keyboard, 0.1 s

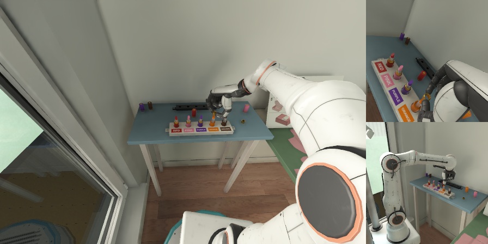R 162 422 522, -12 99 -1, -53 -5 84, 5, tips 24 46 155, 25 84 157, 9 62 98, -14 58 87, -30 56 79. Base. Camera 515, 0 67 74, 100 0 0

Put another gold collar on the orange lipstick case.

> f3 s1 k1 l1 x3
